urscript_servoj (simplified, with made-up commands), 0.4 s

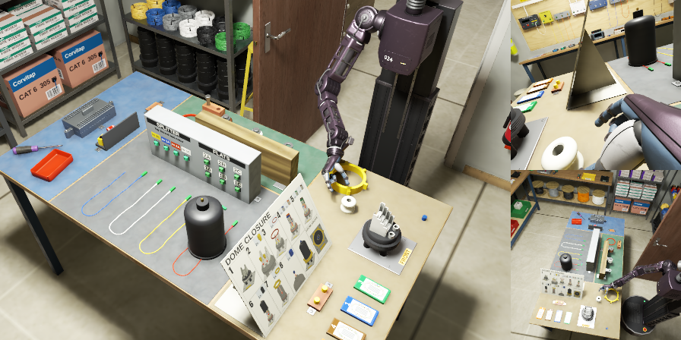R joints 30 15 -53 77 -4 -30 109, 583 54 72, 31 76 -57, 92 -38 -1, 40, tips 13 3 105, 13 75 105, 5 37 62, -8 34 55, -18 33 50. Torso joints 750. Base. Camera 1737 542 1331, -57 -43 -70, -61 80 0
servoj([0.5313, 0.2573, -0.9311, 1.3382, -0.0657, -0.5164, 1.9079])
rq_move(127)
set_thumb([0.013, 0.003, 0.105])
set_index([0.013, 0.075, 0.105])
set_middle([0.005, 0.037, 0.062])
set_ring([-0.008, 0.034, 0.055])
set_little([-0.018, 0.033, 0.050])
set_torso([0.750])
set_base([0.000, 0.000, 0.0000])

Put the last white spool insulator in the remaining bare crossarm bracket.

servoj([0.5296, 0.2458, -0.9279, 1.3162, -0.0752, -0.5057, 1.9080])
rq_move(126)
set_little([-0.017, 0.032, 0.049])
